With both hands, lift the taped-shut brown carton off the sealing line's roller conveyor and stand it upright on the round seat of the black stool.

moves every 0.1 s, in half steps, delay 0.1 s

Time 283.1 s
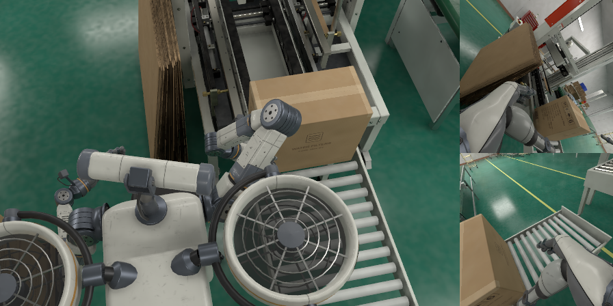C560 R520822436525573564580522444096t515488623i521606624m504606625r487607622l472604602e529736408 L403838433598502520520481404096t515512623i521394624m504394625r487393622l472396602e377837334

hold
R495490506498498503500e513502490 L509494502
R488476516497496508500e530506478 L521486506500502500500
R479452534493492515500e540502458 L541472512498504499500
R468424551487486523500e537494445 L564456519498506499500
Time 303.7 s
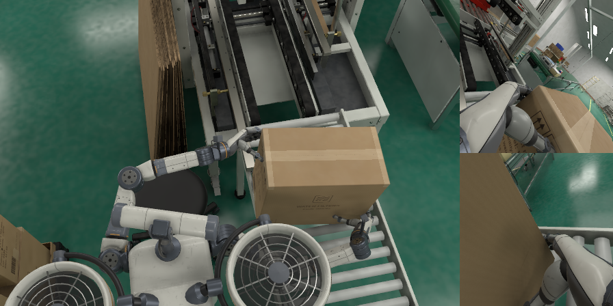C560 R610908414460556573591529529096t515476616i521617617m504618618r488618614l472616594e545895354 L524847454596520479480495402096t515513623i521396624m504394625r487393622l472396602e410842417

R452498506502492497500 L473506489501494493500
R445498506r501492503 L465504490t515467505
R436498504503492500500 L456496489501494496500i501515504e456530504
R426498504i501484505m502482503e459536488 L449492488t516468504e447522500
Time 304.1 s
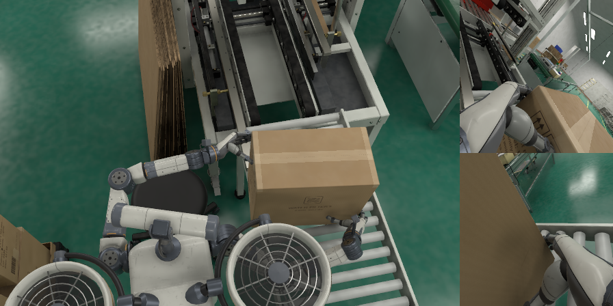C560 R603908413461557573592526529096t515476616i522617617m505618618r488618614l472616594e539901351 L514850453596517479479496402096t515511623i521395624m504393625r487393622l472396602e399849418

R416498504502492501500r500493503e453538489 L437490489i500515504m500501500e440516496
R409498503e450536486 L435490490i500514503e438510492
R406496503i500486505e447532484 L432490490t512472503e436504488
R405496505r500494502e447528484 L432492490500494500500t511475503e437502484
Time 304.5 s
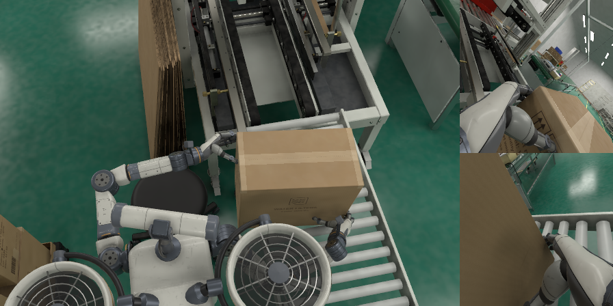C560 R590908413462557573592525529096t515476616i522616617m505618618r488618615l472616594e532906349 L501850452597516479480496402096t518507625i522395624m504394625r487393622l472396602e388849417

R414498507e453524489 L442492490t510477502e445500483
R424498507502490504500m501484504e459518491 L452492490t510479503i499514504e455500483
R444498507i501487505r500495502e474512495 L471492492t509480503e473502489
R459498507 L488492493t508481503i499514503e486504495
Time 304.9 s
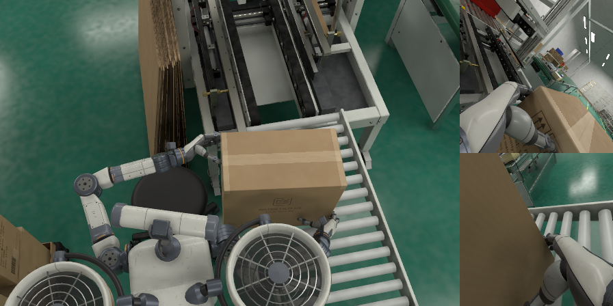C560 R576908412461557573592526530096t515476616i521616617m504617618r487617615l472616594e521912345 L486850452597516481481496402096t519507625i522395625m504394625r487393622l472396602e373846411

Ri501488505r500496502 L502494491500496500500t507482503m500499500e497510500
Rm502485504 Lt507483503
R482500507 L509494492t506484503i499512503
Ri501488505r501496502 Lt506485503
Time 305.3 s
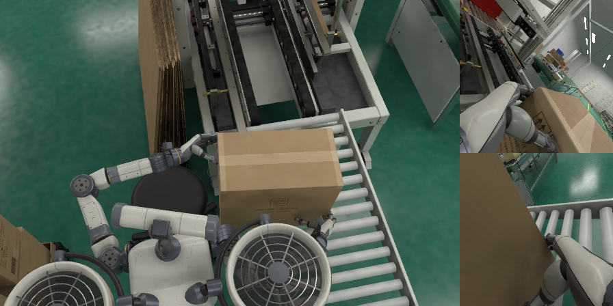C560 R574908412460556573592526530096t515476616i521617617m504618618r487618615l472616594e520912345 L485849452597516481482496402096t518507625i521397625m504393625r487393622l472396602e372845411

Lt505486503
Lt505487502i500512502
Lt504488502
Ri500488504r500496502 Lt504489502
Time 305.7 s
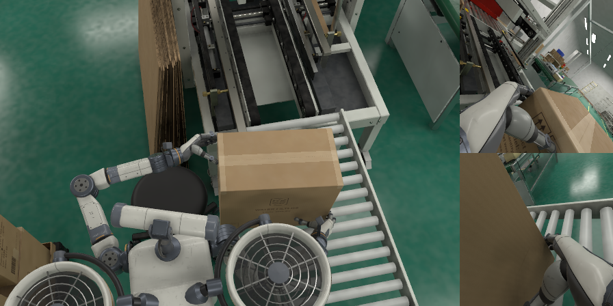C560 R574908412460556572592526530096t515476616i521617617m504618618r488618615l472616594e520912345 L485849452597516482482496402096t518508624i521398625m504393625r487393622l472396602e372845411

Ri500489504m502485503r500497501 Lt504490502
hold
Lt503491502
Rm501486503
Lt503492502
Ri500490504 Lt502493502
Rr500497501 Lt502493502
Lt502493502
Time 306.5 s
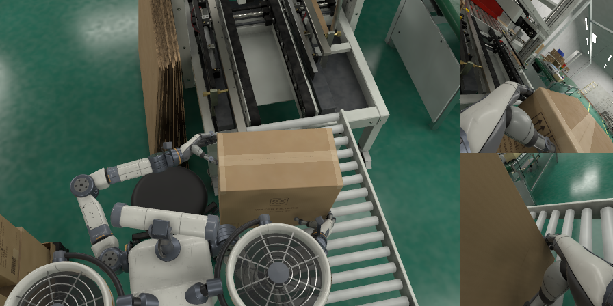C560 R574908412460556572592526530096t515476616i521617617m504618618r488618614l472616594e520912345 L485849452597516482482496402096t517509624i520399625m504393625r487393622l472396602e372845411

Lt502494502
Ri500490504r500498501
R488500503 L509498492t502495501
R493500502m502486503 L504498495i501509502
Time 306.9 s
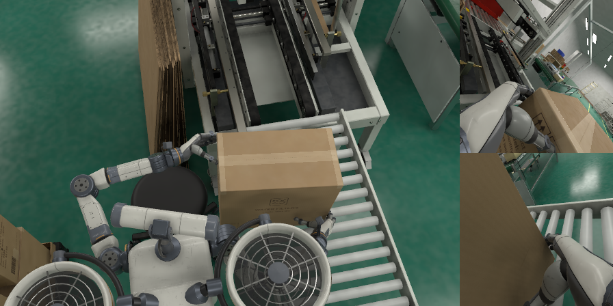C560 R574908412460556572592526531096t515476616i521617617m504618618r487618614l472616594e520912345 L485849452597516482482495402096t516510624i520399625m504393625r487393622l472396602e372845411

R500498500i500491504 L494498501t501496501
R510494497502494501500 L477500507
R515488494506492502500m501489503r500501500 L456504511501498498500
R517476491509490505500i500496501m501492502 L440516509497496498500t499502500
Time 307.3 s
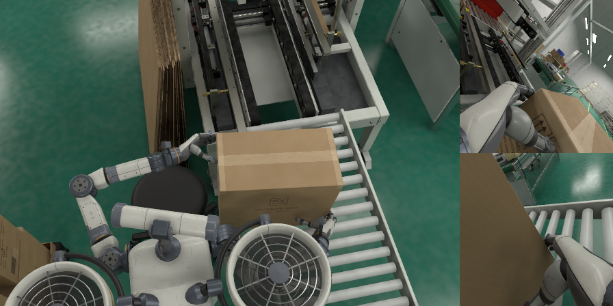C560 R576907412458555572591526533096t515476616i521612620m505612620r488617615l472616594e523911345 L482849453597516482482496402093t517507625i522404626m504393625r487393622l472396602e369843409

R516470489511488506500i500499500m500496501r500502499 L442534503487494497500t498505499i500504501
R514466488514486505500i500504498m500500501 L455558493473490499500t498505499i500495500
R514466488515486507500i500507497m500503500 L474580485460488499500i500488498
R514466488515488507500i500507497m499508498 L489594479452488500500i500489497e486556495
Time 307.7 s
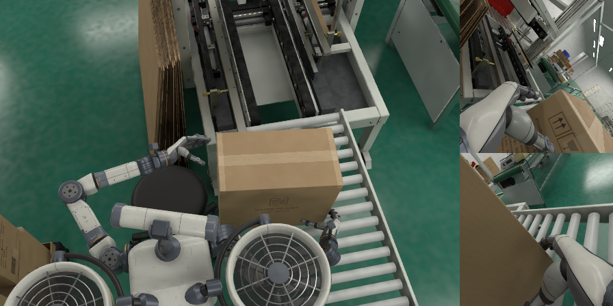C560 R579900410449546572586527544096t515476616i521612619m505608621r487619614l472616594e529907346 L471859452598512486488482402096t515512623i522403627m504393625r487393622l472396602e361851404

R511466489515488507500m499509497 L496602476446486501500e494556495
R511466489515488507500 L498606476443484502500i500496499e500552497
R513466490514488505500 L498604476443486502500e502548497
R513468490514488505500 L498604476445486503500e505546496
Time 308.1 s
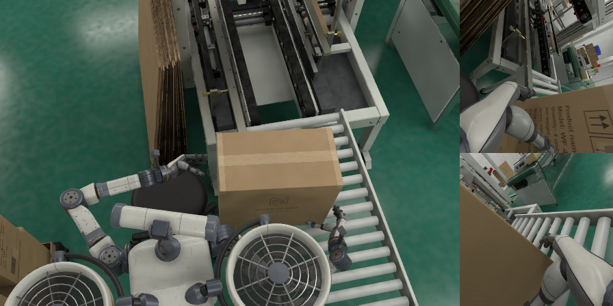C560 R582893407440535572580525555096t515476616i521617617m504618619r487619614l472616594e535903347 L470881448599507493498444417096t515512623i521396625m504393625r487393622l472396602e360863403

R512468491515488507500e525474497 L498602476446486501500e508542496
R512466491515488507500e526472492 L498604476443484502500
R513466490514488508500 L498602476445484503500e512554491
R512468491512488507500 L497594478449486501500e513552490
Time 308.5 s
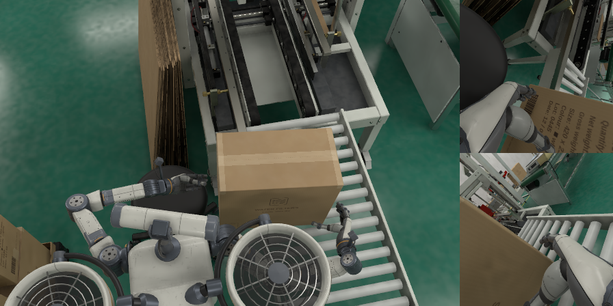C560 R584885405432525569573522564096t515476616i521617617m504618618r487619614l472616594e541897347 L469903443600506502506415448096t515512623i522395624m504393625r487393622l472396602e362874402

R511474493512490504500e520476497 L497582480456490501500
R506482495508494503500e513480490 L498556486469492501500
R502490497503496502500e506488492 L499532492482496501500
R501496498502498501500e502494497 L500514497
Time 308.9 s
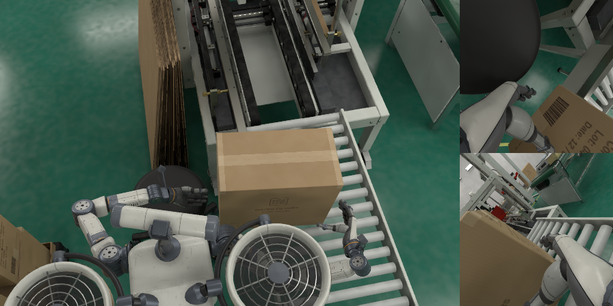C560 R586880403427517566568520571096t515476616i521617617m504618618r487619614l472616594e544893346 L469919439599507507509404475096t515512623i522395624m504393625r487393622l472396602e364879401

hold
R500500500
hold
Rt501501500i500501500
Rt522512504i501506497m500504499r500501500
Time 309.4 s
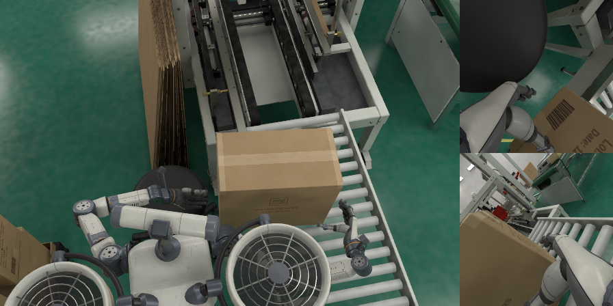C560 R586880403426517565567520571096t515476616i521618617m504618618r487619614l472616594e544893346 L469920439599508507509403476096t515512623i522395624m504393625r487393622l472396602e364879401

Rt551543501i503514492m500514497r499506498l499501499
Rt560573485i504518487m500523493r497516492l495503497
Rt536591465i504518484m500527486r496517490l491505494
Rt492586458m500517489r496516488l491505494
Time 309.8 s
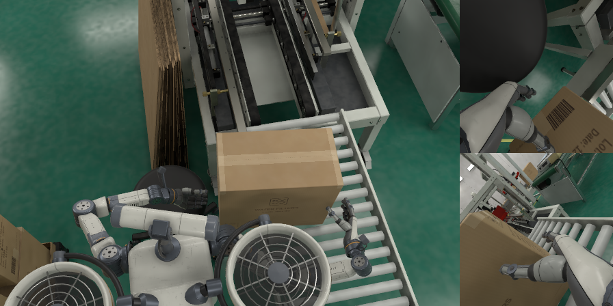C560 R586880403426517565567520571089t578532610i524635606m504638613r485631609l469616593e544893346 L469920439599508507509403476096t515512623i522395624m504393625r487393622l472396602e364879401

Rt475555471m500508494r498510491l493506493
Rt476524490i501502498m500503498
Rm500503498
Rt494502500r500501499l499500499 Lt501501500i500499500
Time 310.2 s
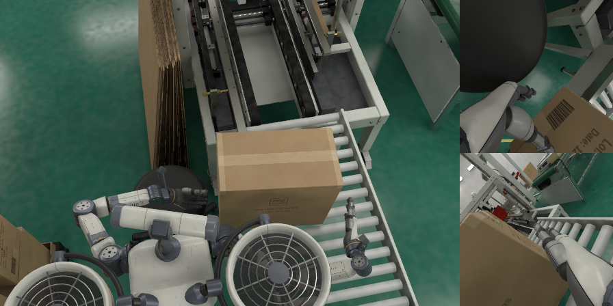C560 R586880403426517565567520571031t559603575i527644597m504653603r483644598l460623586e544893346 L469920439599508507509403476096t515512623i522395624m504393625r487393622l472396602e364879401

Rl500501499 Lt521488503i500492497m500496500r500499500
Lt551459495i502482491m500485497r499492497l499498499
Rl500500499 Lt557429477i504469479m500467488r498484494l495492495
Lt530413458i505471477m500468485r496471483l491486489
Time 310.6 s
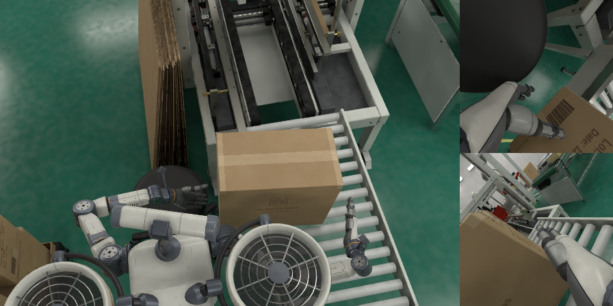C560 R586880403426517565567520571030t556604574i527644597m504654602r482645597l460623585e544893346 L469920439599508507509403476090t555486623i523381618m504382624r487388620l471394601e364879401

Lt492426458i503481482m500477485l491486487
Li502492491r498487489l494491491
Lt485484491i500498497m500493493r499494495l497495494
Lt495496498i500508505m500501500r499498498
